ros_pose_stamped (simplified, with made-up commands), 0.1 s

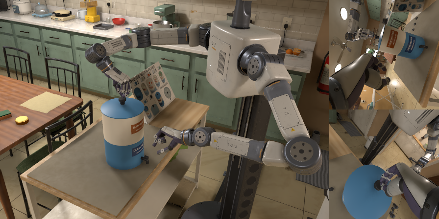R 515 -169 1182, 0 1 -100, -90 44 0, 0, tips 16 45 119, 22 56 123, 6 54 122, -10 40 64, -21 39 58. L 436 139 1080, 65 -17 -74, -16 92 -35, 13, tips 15 -28 124, 15 -67 126, 6 -44 74, -10 -40 66, -22 -39 59. Base. Camera 722 1020 1776, -29 -82 -49, -95 32 3
right_pose: {position: {x: 0.5146, y: -0.1691, z: 1.1817}, orientation: {x: -0.531, y: 0.847, z: 0.003, w: 0.002}}
right_gripper: {position: 0.0000}
right_thumb: {thumb_x: 0.0161, thumb_y: 0.0449, thumb_z: 0.1194}
right_index: {index_x: 0.0224, index_y: 0.0556, index_z: 0.1229}
right_middle: {middle_x: 0.0058, middle_y: 0.0545, middle_z: 0.1218}
right_ring: {ring_x: -0.0097, ring_y: 0.0401, ring_z: 0.0639}
right_little: {little_x: -0.0213, little_y: 0.0392, little_z: 0.0581}
left_pose: {position: {x: 0.4365, y: 0.1388, z: 1.0801}, orientation: {x: -0.139, y: 0.923, z: -0.140, w: 0.330}}
left_gripper: {position: 0.0126}
left_thumb: {thumb_x: 0.0151, thumb_y: -0.0276, thumb_z: 0.1239}
left_index: {index_x: 0.0147, index_y: -0.0667, index_z: 0.1258}
left_middle: {middle_x: 0.0062, middle_y: -0.0436, middle_z: 0.0738}
left_ring: {ring_x: -0.0097, ring_y: -0.0400, ring_z: 0.0660}
left_little: {little_x: -0.0216, little_y: -0.0389, little_z: 0.0592}
base: {forward: 0.0000, left: 0.0000, turn_left: 0.000}

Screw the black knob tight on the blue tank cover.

right_pose: {position: {x: 0.5155, y: -0.1691, z: 1.1817}, orientation: {x: -0.726, y: 0.687, z: 0.000, w: -0.001}}
right_gripper: {position: 0.0019}
right_thumb: {thumb_x: 0.0151, thumb_y: 0.0349, thumb_z: 0.1234}
right_index: {index_x: 0.0234, index_y: 0.0606, index_z: 0.1249}
right_middle: {middle_x: 0.0058, middle_y: 0.0595, middle_z: 0.1248}
right_ring: {ring_x: -0.0097, ring_y: 0.0402, ring_z: 0.0649}
right_little: {little_x: -0.0213, little_y: 0.0392, little_z: 0.0591}
left_gripper: {position: 0.0127}
left_thumb: {thumb_x: 0.0151, thumb_y: -0.0275, thumb_z: 0.1239}
left_index: {index_x: 0.0145, index_y: -0.0671, index_z: 0.1252}
left_middle: {middle_x: 0.0061, middle_y: -0.0439, middle_z: 0.0733}
left_ring: {ring_x: -0.0098, ring_y: -0.0399, ring_z: 0.0659}
left_little: {little_x: -0.0213, little_y: -0.0390, little_z: 0.0589}
